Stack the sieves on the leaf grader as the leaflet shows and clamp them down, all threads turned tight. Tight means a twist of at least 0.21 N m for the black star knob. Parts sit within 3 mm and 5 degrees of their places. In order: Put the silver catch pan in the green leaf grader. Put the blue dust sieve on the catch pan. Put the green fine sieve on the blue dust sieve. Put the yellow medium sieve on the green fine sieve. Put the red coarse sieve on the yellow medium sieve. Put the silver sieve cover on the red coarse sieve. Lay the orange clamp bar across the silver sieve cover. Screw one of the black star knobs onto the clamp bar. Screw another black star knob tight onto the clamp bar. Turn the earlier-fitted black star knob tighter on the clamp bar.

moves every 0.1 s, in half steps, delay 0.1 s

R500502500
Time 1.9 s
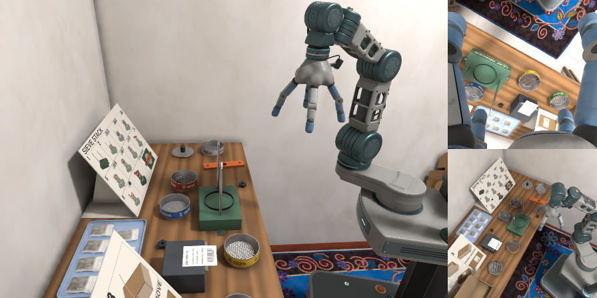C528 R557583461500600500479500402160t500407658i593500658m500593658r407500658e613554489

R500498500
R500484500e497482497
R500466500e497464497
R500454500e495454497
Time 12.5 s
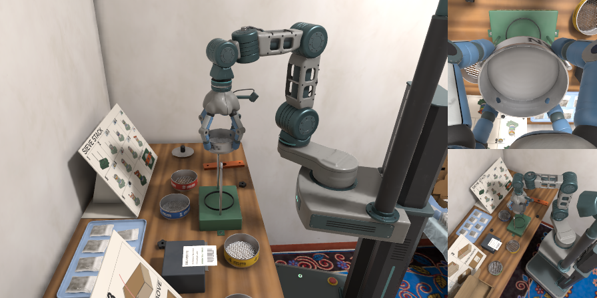C528 R494608471500600501433501426096t500443657i559500658m500559658r443500657e559539501

R500502500m501464491r534501492
Rm501464491r534501492
R500504500m501464491r534501492
R500504500i464501491m501464491r534501492
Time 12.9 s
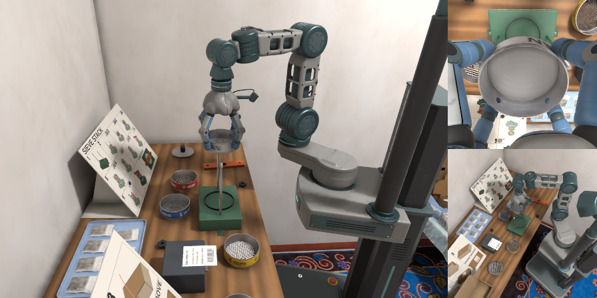C528 R494608471500600500433500426096t500443657i559500658m500559658r443500657e559539501

Ri464501491m501464491r534501492
Ri464501491m501464491r534501492
R500502500i464501491m502464491r534501492
Ri464501491m502464491r534501492
R500506500i464501491m502464491r534501492
R498524499i464501491m502464491r534501492
R496550499i464501491m502464491r534501492
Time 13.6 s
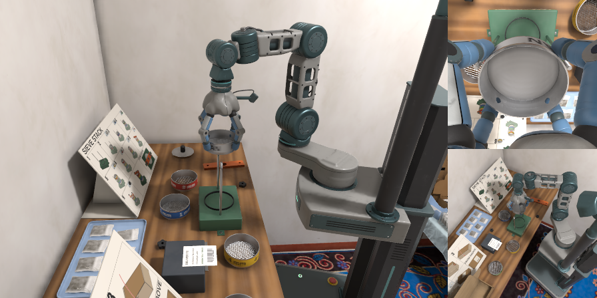C528 R494609471500600500433500426096t500443657i559500658m500559658r443500657e559539501

R496586499i464501491m502464491r534501492
R500616500i464501491m502464491r534501492
R502632499i464501491m502464491r534501492
R500634500i464501491m502464491r534501492
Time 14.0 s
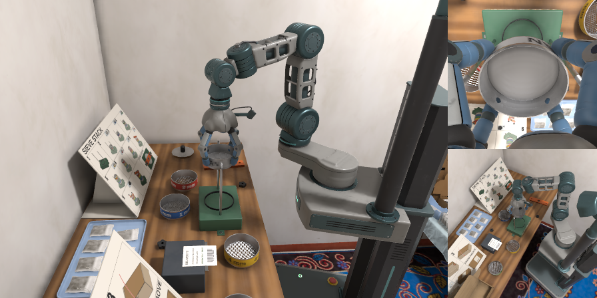C528 R493625470501600500433501426096t500443657i559500658m500559658r443500657e555540499

R500624500i464501491m502464491r534501492
R501608502i464501491m502464491r534501492
R502580501i464501491m502464491r534501492
R500554500i464501491m502464491r534501492
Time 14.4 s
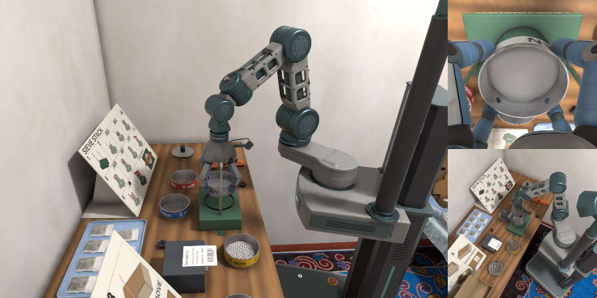C528 R493651470501600500433501426096t500443657i559500658m500559658r443500657e544542494

R500528500i464501491m502464491r534501492
Ri464501491m502464491r534501492
Ri464501491m502464491r534501492
Ri464501491m502464491r534501492
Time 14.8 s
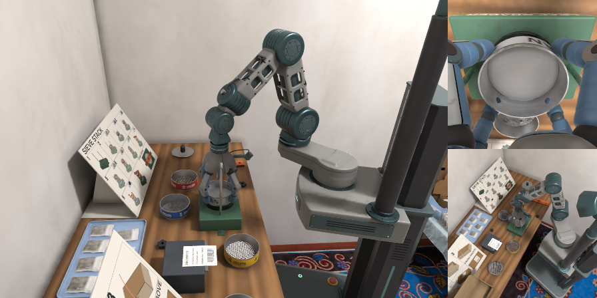C528 R493658470500600500433500426096t500443657i559500658m500559658r443500657e540544492

Ri464501491m502464491r534501492
R500502500i464501491m502464491r534501492
R500504500i464501491m502464491r534501492
R500508500i464501491m502464491r534501492
R500512500i464501491m502464491r534501492
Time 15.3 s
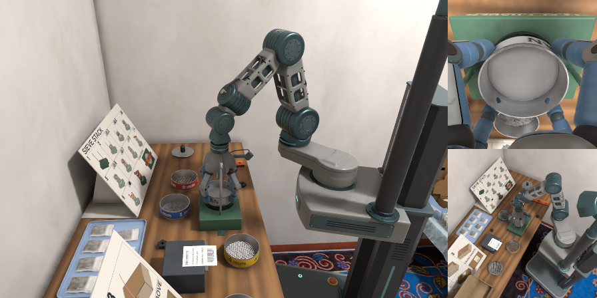C528 R493658470500600500433500426096t500443657i559500658m500559658r443500657e540544492

R500512500i464501491m502464491r534501492
R500512500i464501491m502464491r534501492
R500512500i464501491m503464491r534501492
R500514500i464501491m503464491r534501492
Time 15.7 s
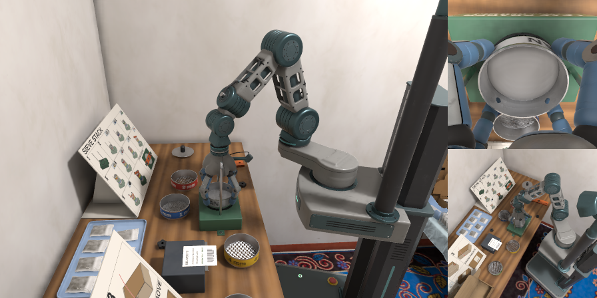C528 R493660470500600500433500426096t500443657i559500658m500559658r443500657e539544492

Ri464501491m503464491r534501492
R498506499i464501491m503464491r534501492
R500502500i464501491m503464491r534501492
Ri464501491m503464491r534501492
Ri464501491m503464491r534501492
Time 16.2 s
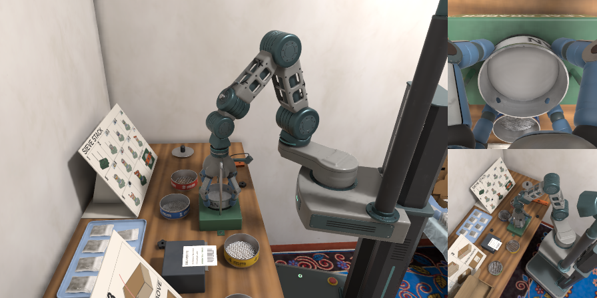C528 R493662471500600500433500426096t500443657i559500658m500558658r443500657e538545491

Ri464501491m503464491r534501492
Ri464501491m503464491r534501492
Ri464501491m503464491r534501492
Rt500518497i470501494m502470494r528501494
R498502499t500507500i489500499m501489499r511500499
R498500499t500499500i501500500m500501500r499500500
Rt500497500i503500500m500503500r497500500
Rt500496500i504500500m500505500r495500500
Rt500490500i510500500m500511500r489500500
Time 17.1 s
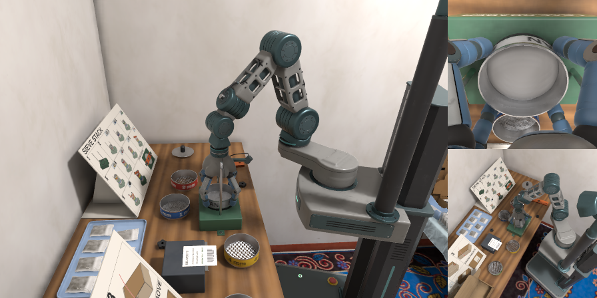C528 R493661470500600500433500426102t500440657i561500658m500561658r441500658e538545491

Rt500489500i508500500m500507500r491500500
Rt500494500i504500500
Rr498500500
Rt500502501
R502502501
Rt500501500
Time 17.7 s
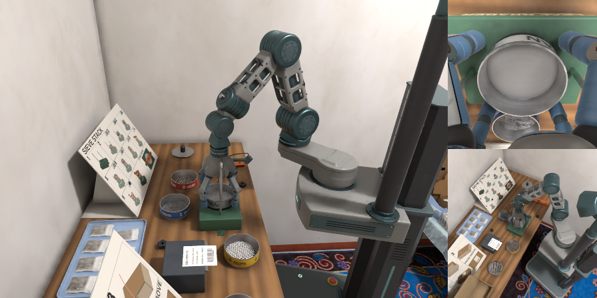C528 R493661470500600500433500426119t500431657i569500658m500568658r431500658e538545491

hold
hold
hold
R500480500
R500454500
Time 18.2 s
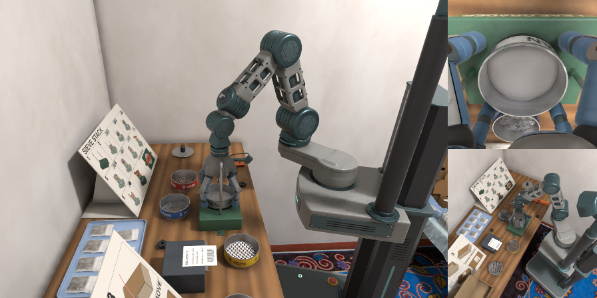C528 R493661470500600500433500426118t500432657i569500658m500568658r431500658e538544491

R500422500
R500398500
R500380500
R500376500
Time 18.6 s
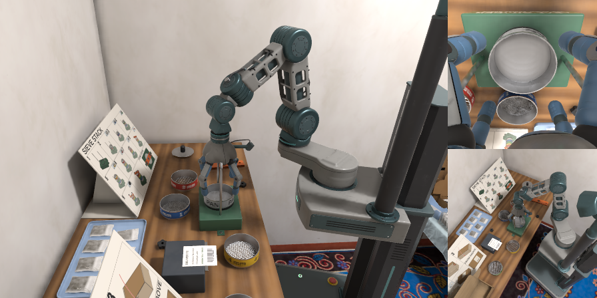C528 R493646470500600500433500426118t500432657i569500658m500568658r431500658e548541496

R500376500
R496382501
R485398500
R469418501
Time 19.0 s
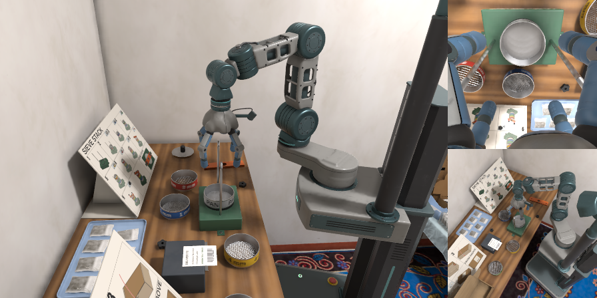C528 R493620471499600500433499426118t500432657i569500658m500568658r431500658e558540500

R442446501
R419474501
R404512502
R398546501
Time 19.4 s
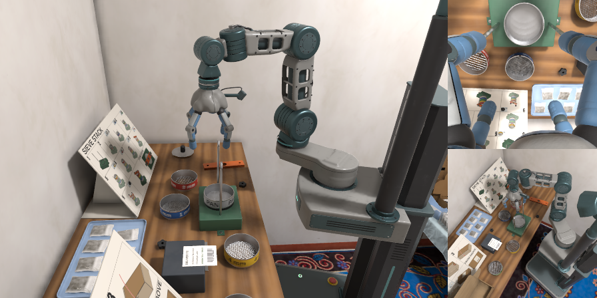C528 R483607471500600500433500426118t500432657i569500658m500568658r431500658e550540496

R404578502
R419602501
R437616500
R450624500
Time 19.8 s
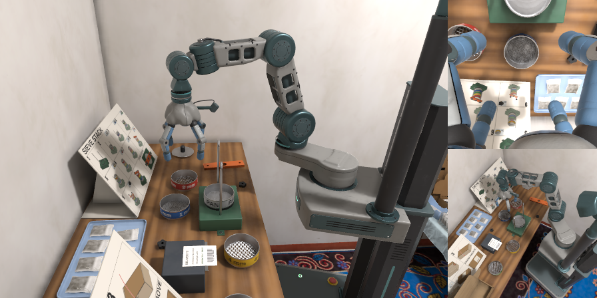C528 R464620472501600500433501426118t500432657i569500658m500568658r431500658e532545490

R465628500e446538493
R475630501
R485618500
R491602498
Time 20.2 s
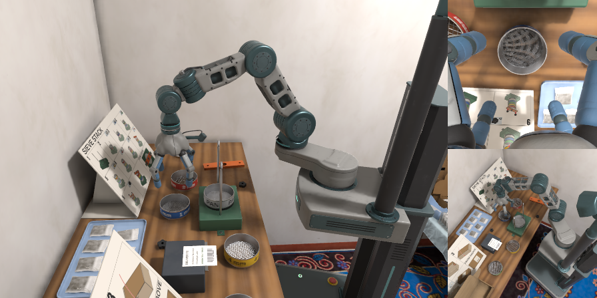C528 R456645472501600500433501426118t500432657i569500658m500568658r431500658e519553488

R496578499
R499552502
R501528502
hold
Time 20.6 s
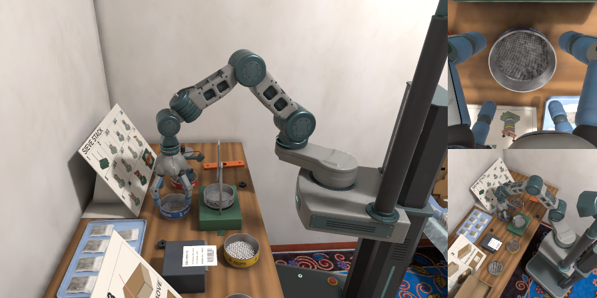C528 R454662472501600500433501426118t500432657i569500658m500568658r431500658e513558487

hold
hold
R502514501
R504530501
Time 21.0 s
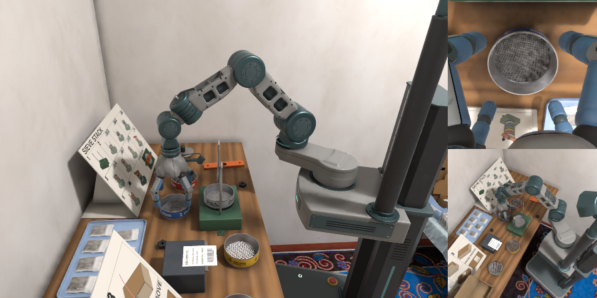C528 R454663472500600500433500426118t500432657i569500658m500568658r431500658e513559487

R504544501
R500548500
R500542500
R500532500t500506500i494500500m500495500r505500500
